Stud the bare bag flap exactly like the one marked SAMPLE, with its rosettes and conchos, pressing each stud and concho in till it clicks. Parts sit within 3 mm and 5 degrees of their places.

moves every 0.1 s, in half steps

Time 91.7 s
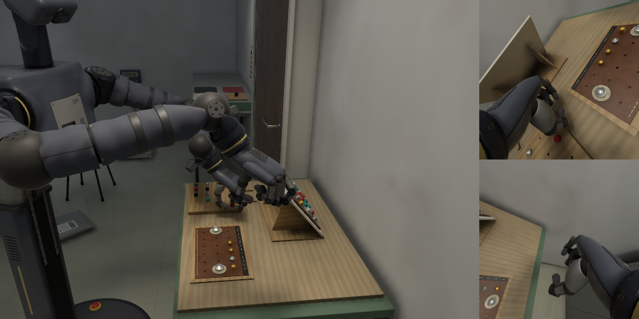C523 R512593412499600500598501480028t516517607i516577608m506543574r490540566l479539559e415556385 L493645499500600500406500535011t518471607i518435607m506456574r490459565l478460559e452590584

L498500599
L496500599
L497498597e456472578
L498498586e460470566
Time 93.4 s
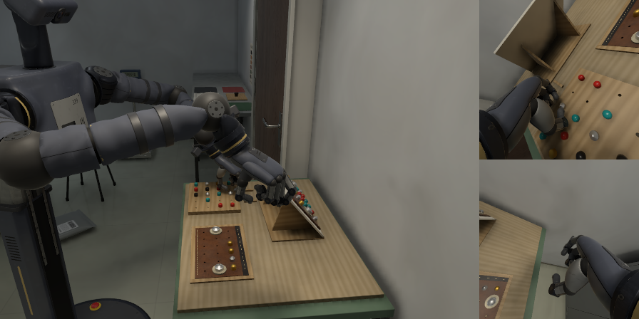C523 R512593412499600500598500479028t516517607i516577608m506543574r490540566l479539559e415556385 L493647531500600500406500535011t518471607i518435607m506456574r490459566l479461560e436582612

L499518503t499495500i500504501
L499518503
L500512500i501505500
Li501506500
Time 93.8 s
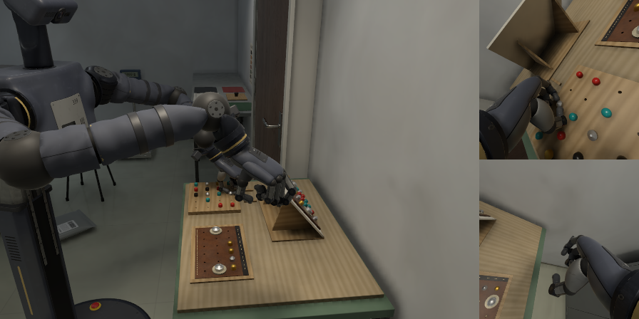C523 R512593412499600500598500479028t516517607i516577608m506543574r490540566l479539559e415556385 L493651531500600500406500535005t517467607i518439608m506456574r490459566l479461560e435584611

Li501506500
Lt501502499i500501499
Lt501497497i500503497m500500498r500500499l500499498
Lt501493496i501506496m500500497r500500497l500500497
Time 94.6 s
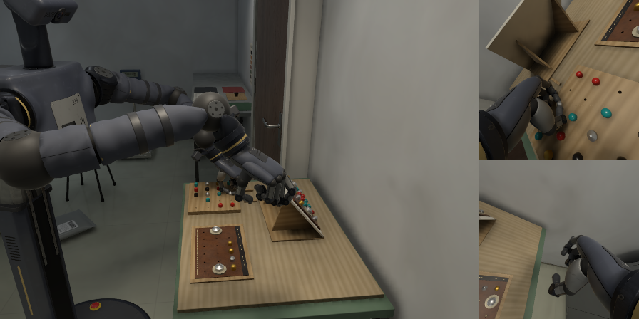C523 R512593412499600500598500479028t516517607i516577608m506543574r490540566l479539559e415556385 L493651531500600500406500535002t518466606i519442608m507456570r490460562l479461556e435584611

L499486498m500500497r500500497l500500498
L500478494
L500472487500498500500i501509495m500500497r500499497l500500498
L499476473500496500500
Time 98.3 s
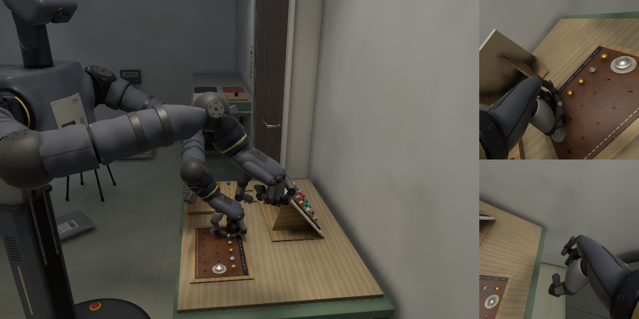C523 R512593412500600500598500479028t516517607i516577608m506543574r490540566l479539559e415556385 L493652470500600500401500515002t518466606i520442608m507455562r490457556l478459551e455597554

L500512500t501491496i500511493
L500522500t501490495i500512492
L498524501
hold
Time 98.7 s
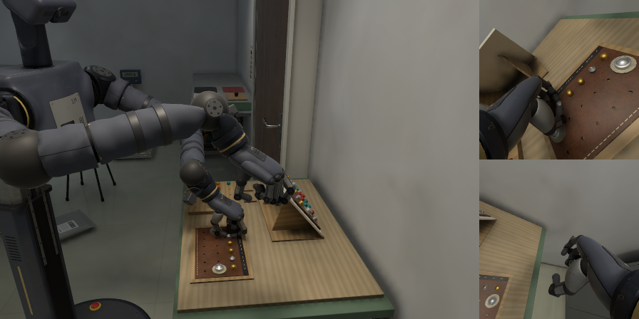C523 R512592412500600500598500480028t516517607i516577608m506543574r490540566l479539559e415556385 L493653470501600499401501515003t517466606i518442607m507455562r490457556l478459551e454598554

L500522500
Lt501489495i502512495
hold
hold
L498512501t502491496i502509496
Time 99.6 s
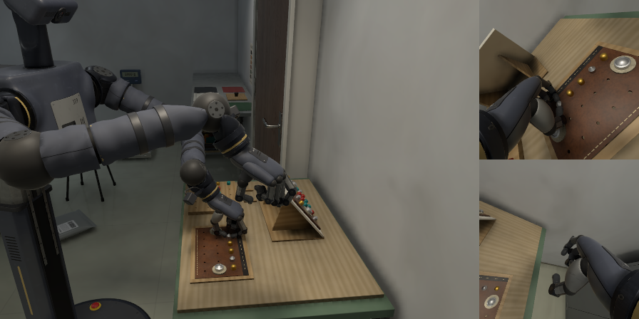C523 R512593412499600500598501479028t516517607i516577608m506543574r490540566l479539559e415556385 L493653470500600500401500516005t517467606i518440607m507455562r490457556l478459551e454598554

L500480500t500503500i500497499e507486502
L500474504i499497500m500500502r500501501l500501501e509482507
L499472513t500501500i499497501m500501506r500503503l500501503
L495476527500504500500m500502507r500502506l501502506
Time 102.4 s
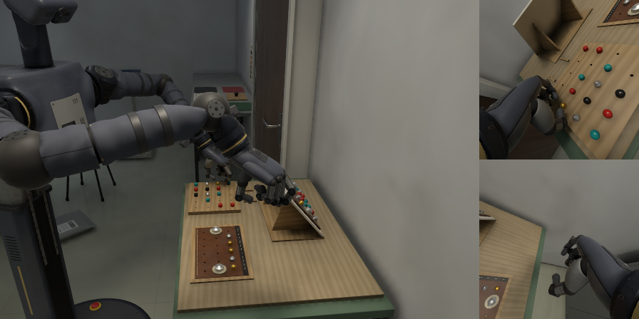C523 R512593412499600500598501479028t516517607i516577608m506543574r490540566l479539559e415556385 L481647550500600501406499535010t517471606i518435607m507457574r490460566l479461560e420574626

hold
hold
hold
L499510498
L499518498t500496500i500504500
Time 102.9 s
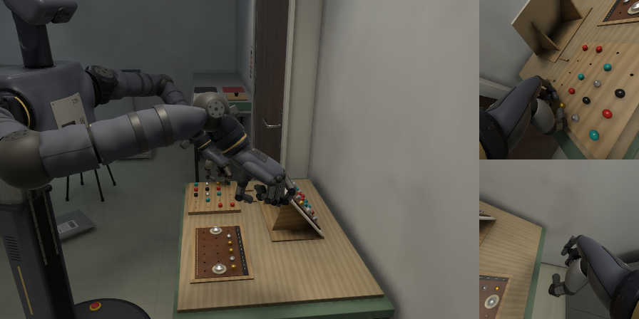C523 R512593412499600500598500479028t516517607i516577608m506543574r490540566l479539559e415556385 L481649550500600501406500535010t517471606i518435607m507457574r490460566l479461560e420574625

L500516500t500495500
L498510501i500505500
Li501505500
L500502500i500505500
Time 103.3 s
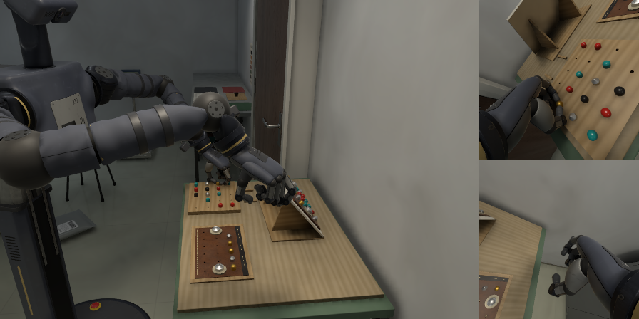C523 R512593412499600500598500479028t516517607i516577608m506543574r490540566l479539559e415556385 L481651550500600501406500535003t517466606i518441608m507457574r490460566l479461560e420575625

Lt500502499i500501499
Lt501498498i501503498m500500498r500500498l500500498
Lt501493496i501506496m500500497r500500497l500500497
Lt501492497m500500497r500500497
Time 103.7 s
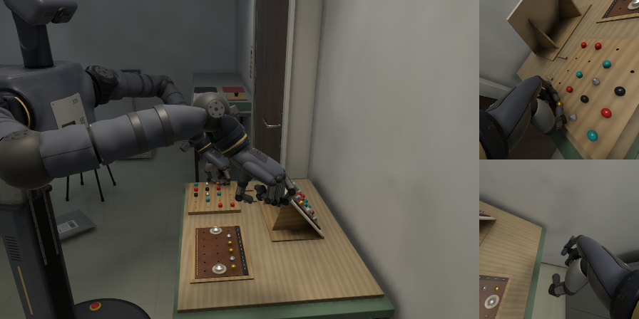C523 R512593412499600500598501479028t516517607i516577608m506543574r490540566l479539559e415556385 L481651550500600501406500535002t517466605i518442607m507456571r490460564l479461558e420575625

Lt501491497i501508497m500500497r500500497l501500497
L500498500i502509496m500500497r500500497
L500492500m500500497r500500497l501499498
L499486498m500500497r500500497l500500498
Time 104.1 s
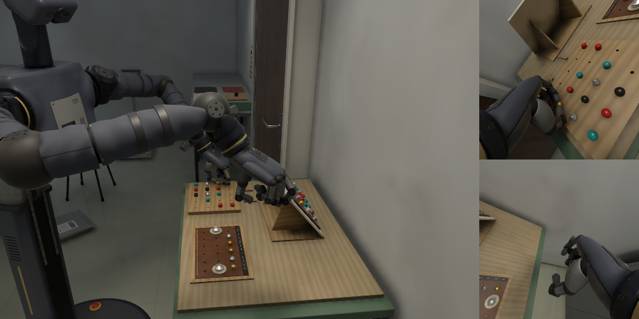C523 R512593412499600500598501479028t516517607i516577608m506543574r490540566l479539559e415556385 L481650550500600501406500535002t517466606i519442608m507456568r490460560l479460555e420575625

L500478494500502500500
L501472487m500500497r500499497l500500498
L505476473500504500500
L508484457500506500500
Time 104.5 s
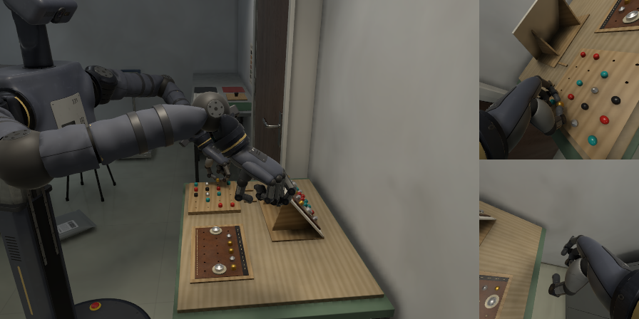C523 R512593412500600500598500479028t516517607i516577608m506543574r490540566l479539559e415556385 L481645546500600501407500537002t517466606i519442608m507456564r490459557l479460552e422574624

L511492438500508500500m500499498r499499499l500499499
L515496424500510500500
L516500411500510500500e563526445
L517502400500508500500r500498499l500499499e568528435
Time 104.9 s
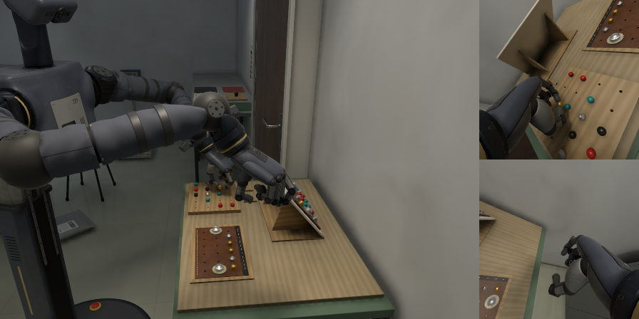C523 R512593412500600500598500479028t516517607i516577608m506543574r490540566l479539559e415556385 L484644528500600501410499544002t517466606i519442608m507455563r490458557l478459552e432580615

L515502396500508500500e565530427
L517502396499508498500e559530423
L518502398499508498500e553528419
L516504398500508500500e550522416
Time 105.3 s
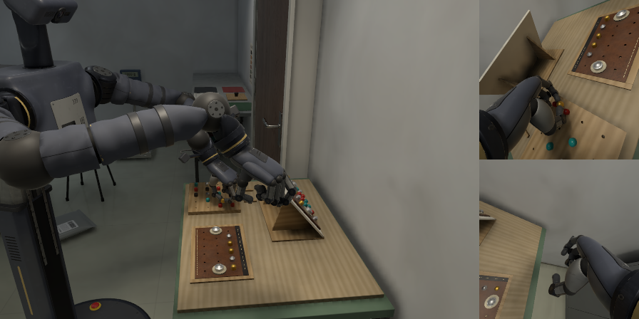C523 R512593412499600500598500479028t516517607i516577608m506543574r490540566l479539559e415556385 L488645508500600501413500548002t517466606i519442608m507455563r490457556l478458551e446586598

L516502398500510500500e545516413
L517502400499510498500e538512413
L516502411499508498500
L513502425500506500500
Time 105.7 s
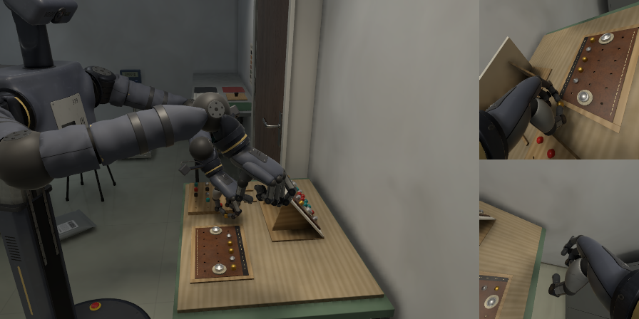C523 R512593412499600500598500479028t516517607i516577608m506543574r490540566l479539559e415556385 L491646485500600501416499555002t517466606i519442608m507455563r490457556l478458551e454589579

L508504446
L506506464497502499500
L504508482
L501508491
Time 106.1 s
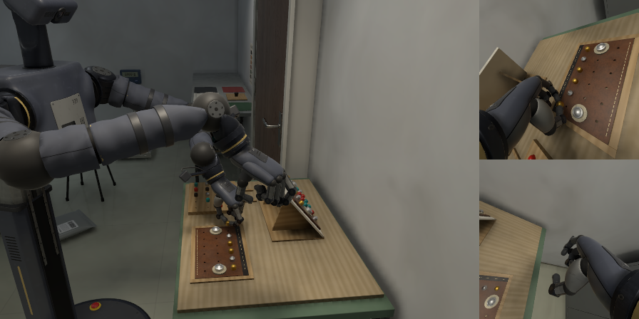C523 R512593412499600500598500479028t516517607i516577608m506543574r490540566l479539559e415556385 L493647478500600500417500556002t517466606i519442608m507455563r490457556l478458551e456591571

L499510498
L500510500
L500508500
hold
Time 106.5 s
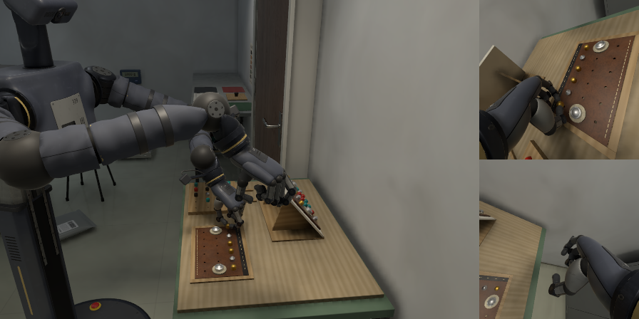C523 R512593412499600500598500479028t516517607i516577608m506543574r490540566l479539559e415556385 L493649478500600500417500556002t517466606i519442608m507455563r490457556l478458551e455592571

hold
hold
L499506503
L499514503
L501516502
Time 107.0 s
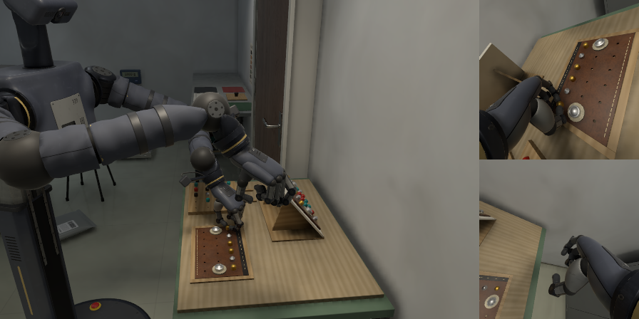C523 R512593412499600500598500479028t516517607i516577608m506543574r490540566l479539559e415556385 L492651478500600500417500556002t517466606i519442608m507455563r490457556l478458551e455593571

L500512500
hold
L498504501
hold
hold
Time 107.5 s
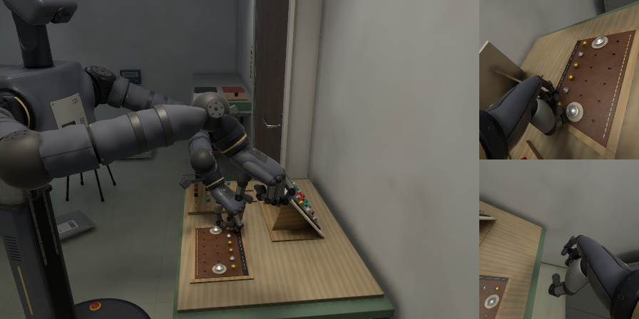C523 R512593412500600500598500479028t516517607i516577608m506543574r490540566l479539559e415556385 L492652478500600500417500556002t517466606i519442608m507455563r490457556l478458551e455593571

hold
L501514502t502489495i501511494
L501524502t503489494i502512493
L499526503t503489495i502511494
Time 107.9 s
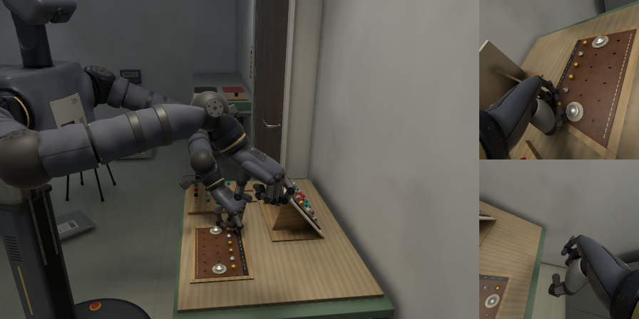C523 R512592412500600500598500480028t516517607i516577608m506543574r490540566l479539559e415556385 L493653478501600499417501556002t519466605i522442608m507455563r490457556l478458551e454594571

L498524501
Lt500489495i498512494
hold
hold
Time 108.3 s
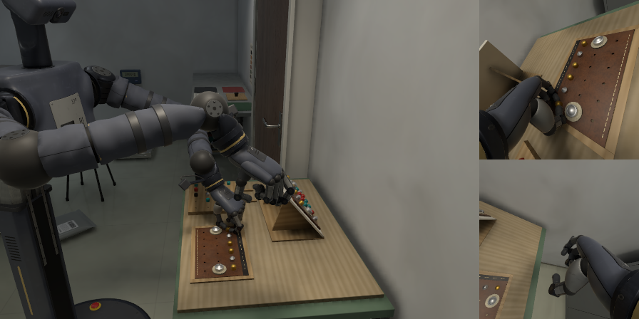C523 R512592412500600500598500479028t516517607i516577608m506543574r490540566l479539559e415556385 L492653478501600499417501556002t517466605i518441607m507455563r490457556l478458551e454594571

hold
L501510502t502492497i502510496
L501502502t501497499i501504499
L501498502t500501500i500499500
L501496502t500503501i500498500
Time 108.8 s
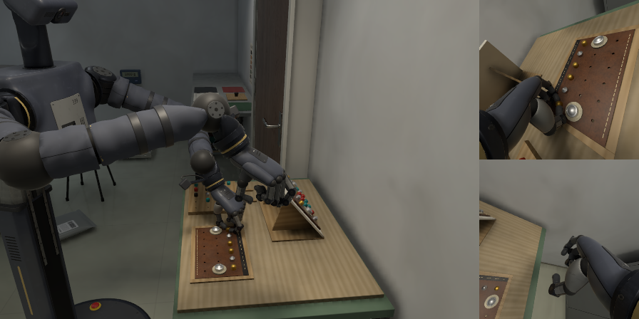C523 R512593412499600500598501479028t516517607i516577608m506543574r490540566l479539559e415556385 L492653478500600500417500556003t517466605i519441608m507455563r490457556l478458551e454594571

L501488502t499504501i499496500e506486500
L501480502t499504501
L499474503500498500500t500501499i499497499m500501502r500501502l500501501
L495472510500496500500t501501500i500497500m500501506r500502504l500501504
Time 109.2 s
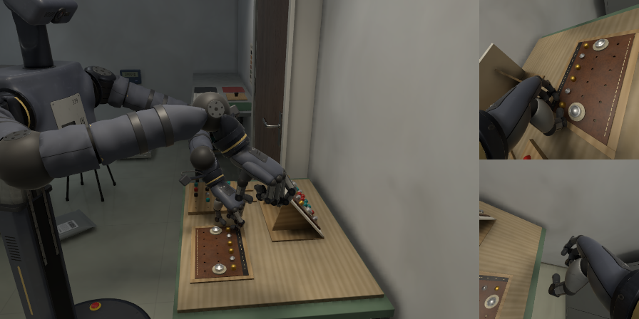C523 R512593412499600500598501479028t516517607i516577608m506543574r490540566l479539559e415556385 L492649478500600500417500556009t516470606i518437608m507456563r490457556l478459551e455591571

L491476522500494500500m500502507r500503505l500501503
L483482536500492500500m500500506r500501506l501501505
L476490549500490500500m500500505
L470496562501488502500m499499504r500500504l500500503
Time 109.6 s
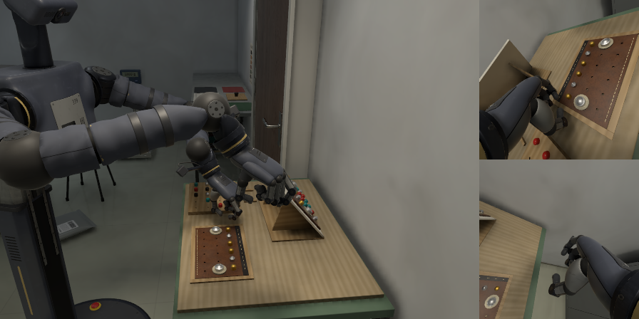C523 R512593412499600500598501480028t516517607i516577608m506543574r490540566l479539559e415556385 L489645486500600500414500550010t517470606i518435608m507457571r490459563l478460557e454590578

L466498574501488502500l500500502
L462498582500488500500r500500502e469490573
L461500585500488500500m500500501r500500501
L462500582500488500500t500501501l501500501
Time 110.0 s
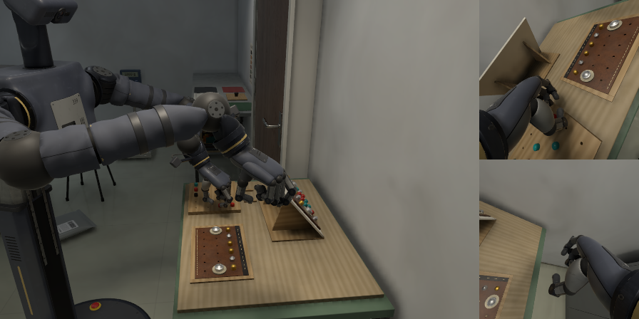C523 R512593412499600500598501480028t516517607i516577608m506543574r490540566l479539559e415556385 L481644503500600500409500542010t517470606i518435608m506456574r490460566l478460559e447589594

L466500574503490501500
L472500562503492501500
L480502544501494502500
L485506529
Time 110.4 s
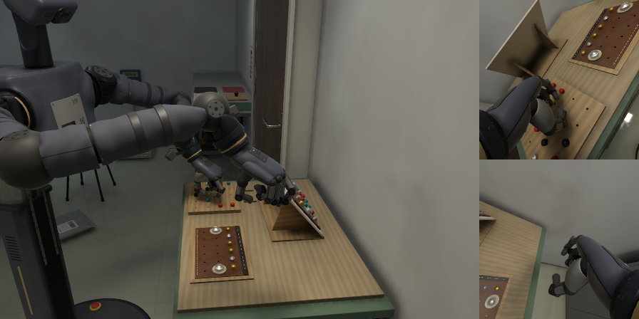C523 R512593412499600500598500480028t516517607i516577608m506543574r490540566l479539559e415556385 L475645517500600500407500536011t517471607i518435608m506457574r490460566l479460559e439587606

L493508515500498500500
L496508508
L499510503
L501510502
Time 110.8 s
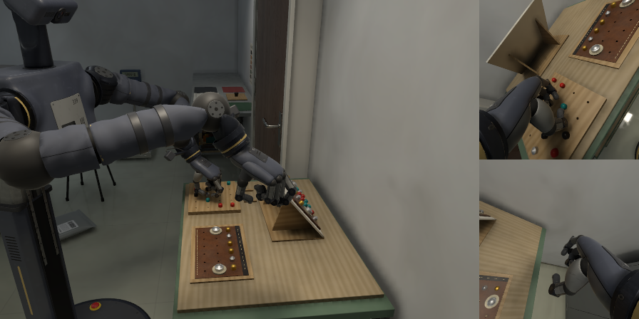C523 R512593412499600500598501479028t516517607i516577608m506543574r490540566l479539559e415556385 L474646519500600500406500535011t517471607i518435608m506457574r490460566l479460559e438587608

L500506500
L500504500
hold
hold
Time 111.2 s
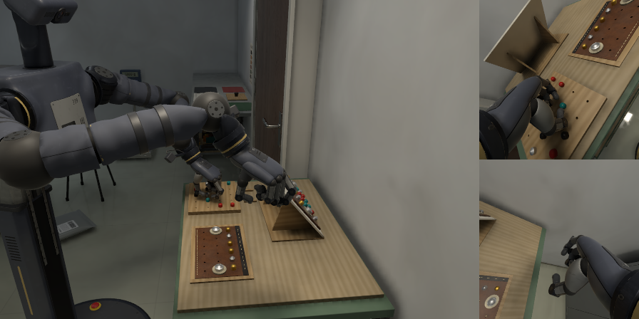C523 R512593412499600500598500479028t516517607i516577608m506543574r490540566l479539559e415556385 L474648519500600500406500535011t517471607i518435608m506457574r490460566l479460559e437588608

hold
L498508501
L498516501t500495500i500504500
L498516501i500505500
L500512500i500505500
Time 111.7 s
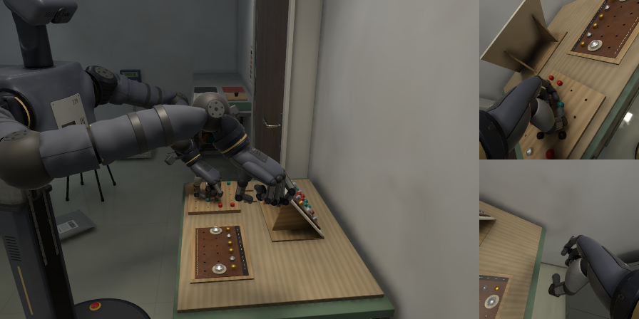C523 R512593412499600500598500479028t516517607i516577608m506543574r490540566l479539559e415556385 L474650519500600500406500535006t517468607i518437608m506457574r490460566l479460559e437589607

Li500505500
Lt500499500i500505500
Lt500503499i500501499
Lt501499498i501503498m500500499r500500499l500500499
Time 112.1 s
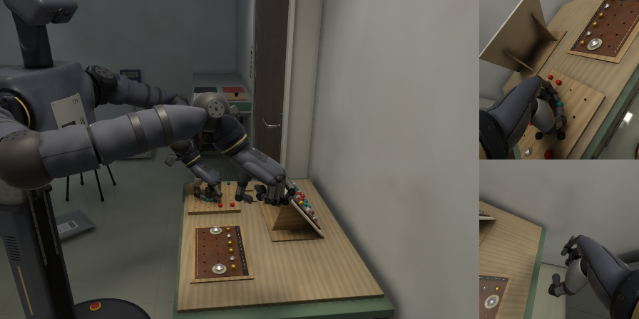C523 R512593412499600500598500479028t516517607i516577608m506543574r490540566l479539559e415556385 L474651519500600500406500535004t517468607i518441608m506457574r490460566l479460559e437589607

Lt501494496i501506496m500500497r500500497l500500497
Lt501491496i501507496
Lm500500497r500500497l501500498
L500498500t501492497i502509496m500500497r500500497l501499498
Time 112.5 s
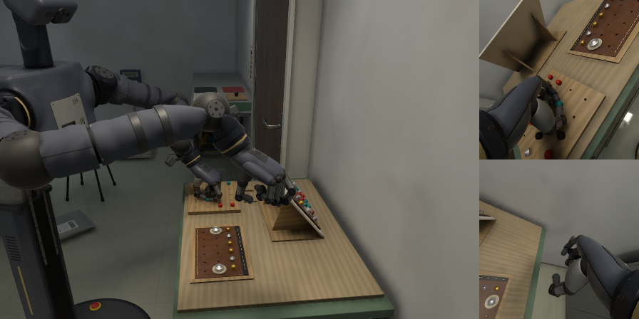C523 R512593412499600500598500479028t516517607i516577608m506543574r490540566l479539559e415556385 L474651519500600500406500535002t518466605i518442607m506457571r490460563l479460556e437589607

L500492500m500500497l501499498
L499486498m500500497r500500497l500500498e506488500
L500478494t501492496m500500497l500500498
L501472487m500500497r500499497l500500498
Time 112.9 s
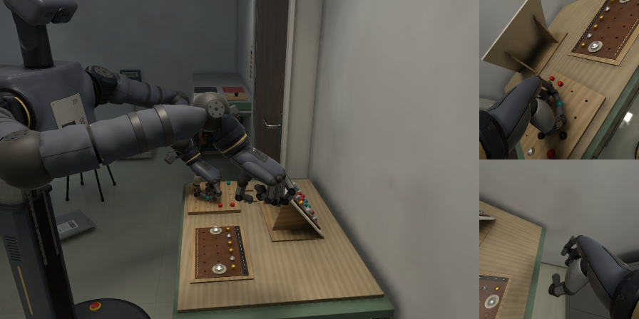C523 R512593412499600500598500479028t516517607i516577608m506543574r490540566l479539559e415556385 L474648519500600500406500535002t518466606i519442608m506456567r490460560l479460554e438587607

L504474471
L508484457m500500497r500499498l500499498
L513492436
L516496417
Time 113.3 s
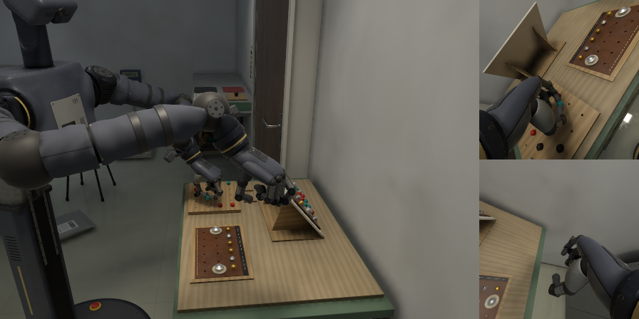C523 R512593412500600500598500479028t516517607i516577608m506543574r490540566l479539559e415556385 L476644510500600500406500535002t518466606i519442608m506456564r490459557l479459551e444589599

L518500404m500498499r499499499e547520408
L519502395e544516399
L518502391e536516395
L518504391e529514393
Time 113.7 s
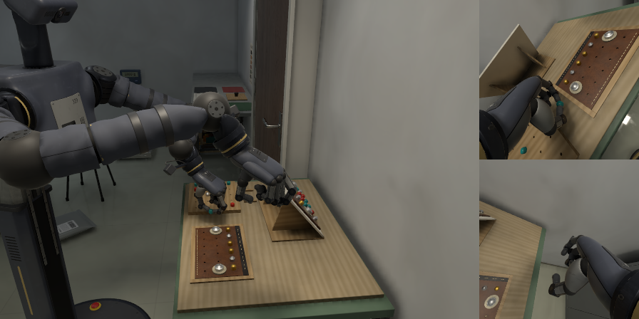C523 R512593412500600500598500479028t516517607i516577608m506543574r490540566l479539559e415556385 L479644490500600500406499535003t518466606i519442608m506455563r490458556l478459551e453593577

L518504393e521510394
L520502392e514506393
L520502392e507502393
L519502395e500498396
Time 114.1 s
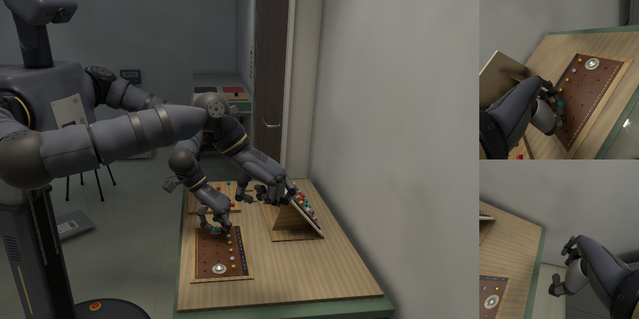C523 R512593412499600500598500479028t516517607i516577608m506543574r490540566l479539559e415556385 L484645463499600501406499535003t518466606i519442608m506454563r490458556l478459551e456595553

L517500406e495494406
L514500422
L509506443
L508508463
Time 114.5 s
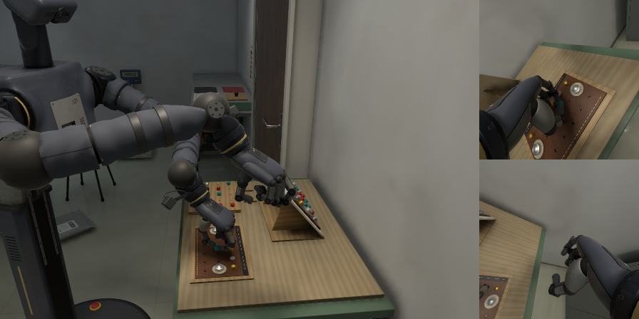C523 R512593412499600500598500479028t516517607i516577608m506543574r490540566l479539559e415556385 L486646446499600501406499535003t518466606i519442608m506454563r490458556l478459551e454594535

L505508479
L503508490
L501510497
L501510502
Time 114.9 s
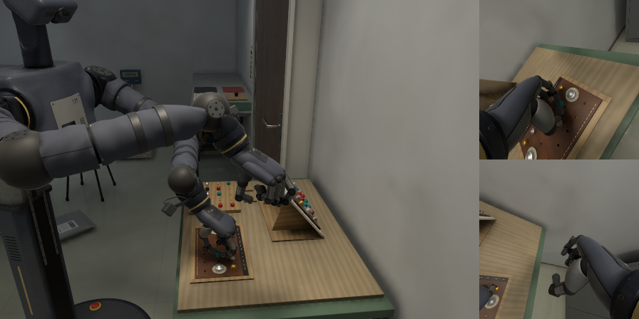C523 R512593412499600500598500479028t516517607i516577608m506543574r490540566l479539559e415556385 L487648443500600500406500535003t518466606i519442608m506454563r490458556l478459551e453594532

hold
L500504500
L500502500
hold
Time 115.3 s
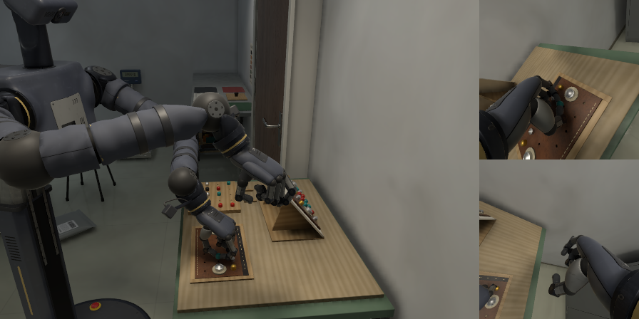C523 R512593412499600500598500479028t516517607i516577608m506543574r490540566l479539559e415556385 L487649443500600500406500535003t518466606i519442608m506454563r490458556l478459551e453595532

hold
L499506503
L500514504
L499516503
L500512500
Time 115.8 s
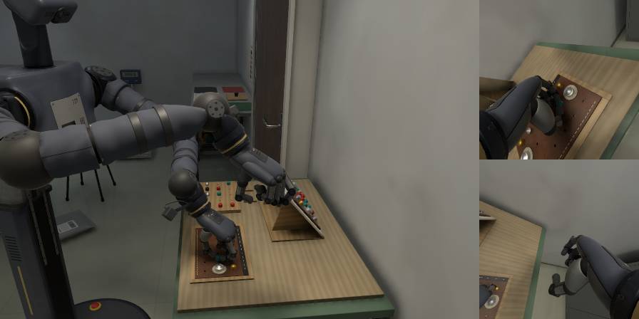C523 R512593412499600500598500479028t516517607i516577608m506543574r490540566l479539559e415556385 L487651443500600500406500535003t518466606i519442608m506454563r490458556l478459551e452596532

L500508500
hold
L498502501t501492497i501510494r500499499
hold
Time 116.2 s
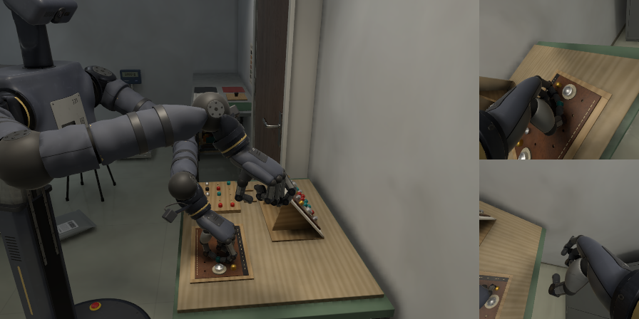C523 R512593412499600500598500479028t516517607i516577608m506543574r490540566l479539559e415556385 L487652443500600500406500535003t518466606i519442608m506454563r490458556l478459551e452596532

hold
L500512500t501491496i502511493
L501522502t502490496i503512493
L499524503
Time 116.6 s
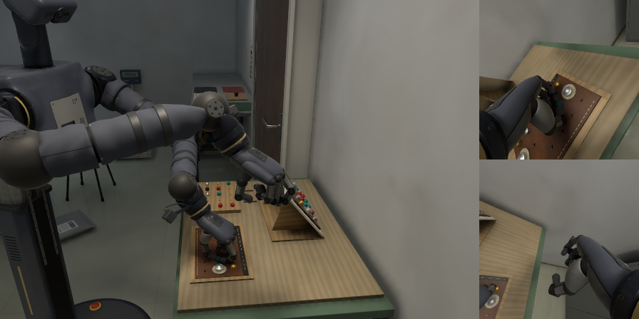C523 R512592412500600500598500480028t516517607i516577608m506543574r490540566l479539559e415556385 L487653443501600500406501535003t518466606i520442607m506454563r490457556l478459551e451597532

L498524501i501512493
Lt500489496i495512493
Lt500488495i494509496
hold
